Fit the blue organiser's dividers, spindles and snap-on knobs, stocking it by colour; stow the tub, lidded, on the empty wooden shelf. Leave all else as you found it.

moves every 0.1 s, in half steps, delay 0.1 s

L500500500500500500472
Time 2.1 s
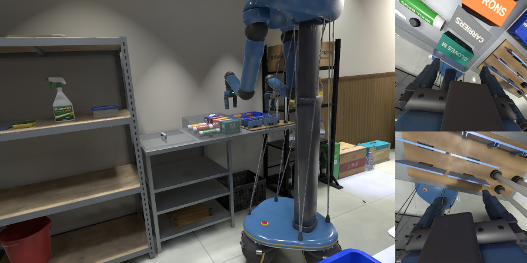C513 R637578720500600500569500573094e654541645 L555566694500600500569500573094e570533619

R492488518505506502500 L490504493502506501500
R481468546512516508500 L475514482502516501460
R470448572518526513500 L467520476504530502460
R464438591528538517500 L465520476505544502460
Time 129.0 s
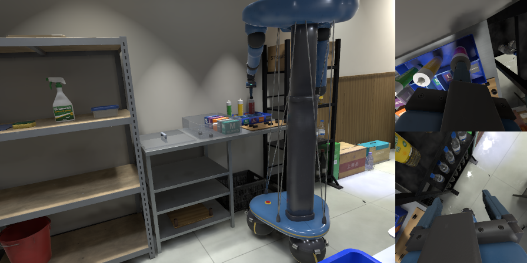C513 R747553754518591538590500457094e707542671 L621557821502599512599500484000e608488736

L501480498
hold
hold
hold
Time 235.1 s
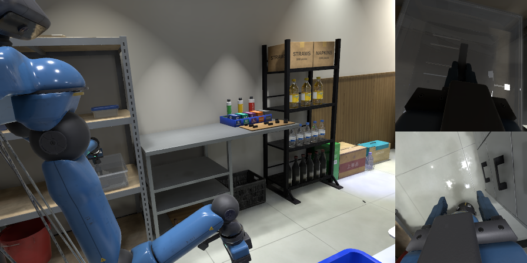C513 R518651396518598504524500403069e435621375 L309637640474575560592500540018e335578527

L501502498
L501506498
L501512498
L501496498
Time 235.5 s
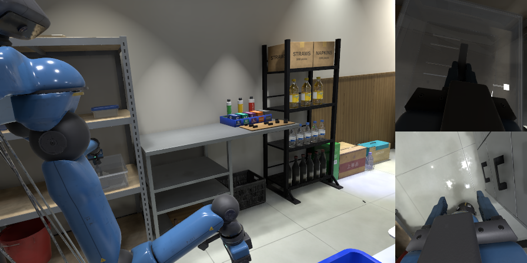C513 R519651396518598504524500403069e435620375 L309638640474575560592500540018e335576528

hold
hold
hold
hold
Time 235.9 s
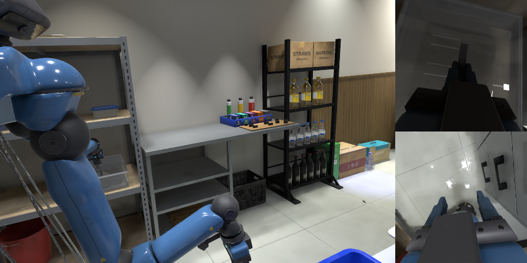C513 R518651396518598504524500403069e435621375 L309638640474575560592500540018e335578527

hold
L500498500500502500500
L499502502500502500520
hold
hold
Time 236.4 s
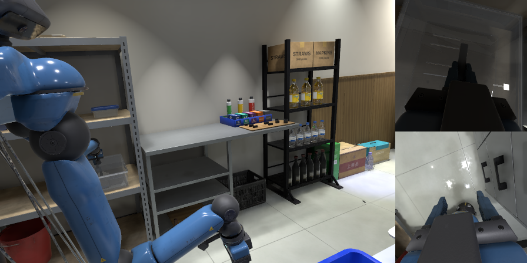C513 R519651396518598504524500403069e435621375 L309638640474575560592500540018e335577527

hold
hold
hold
L501496498
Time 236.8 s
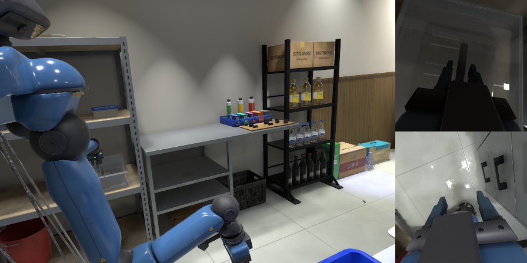C513 R519651396518598504524500403069e435621375 L309638640474575560592500540038e335576528

L501482498
L501464498
L502456496
L506460487
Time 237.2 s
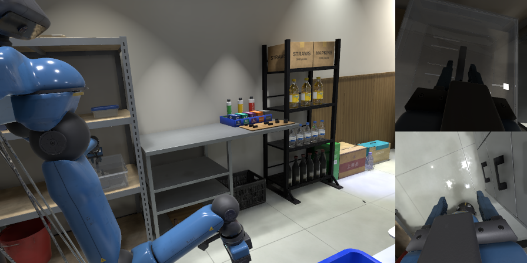C513 R519651396518598504524500403069e435621375 L310633640474575561592500539038e335579526

L514474463
L527492435
L537508411
L544516397
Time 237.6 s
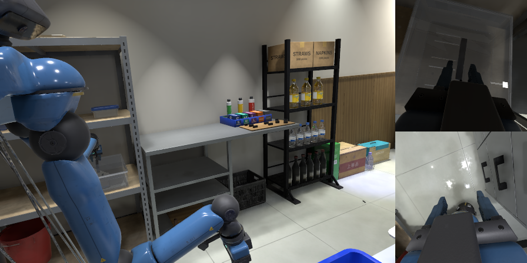C513 R519651396518598504524500403069e435621375 L314628630474575561592500539038e337591517

L546518391
L546516391
L546512391
L545506389
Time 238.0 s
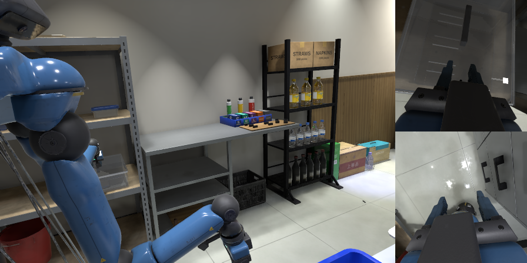C513 R519651396518598504524500403069e435621375 L324632606474575561592500539038e343609496

L547500390
L545498393
L538496410
L528496432
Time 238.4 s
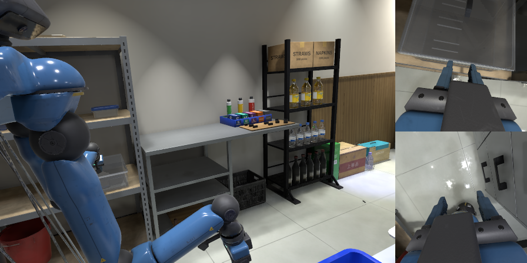C513 R519651396518598504524500403069e435621375 L334631582474575561592500539038e346618475

L514500463
L505502489
hold
hold
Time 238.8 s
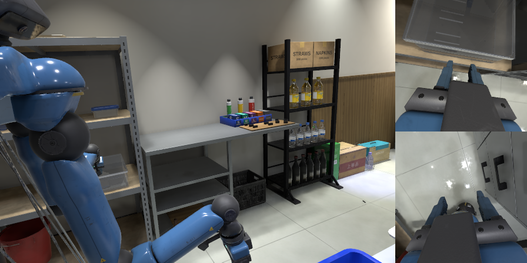C513 R519651396518598504524500403069e435621375 L337631576474575561592500539038e347620467

hold
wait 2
L500502500
hold
hold
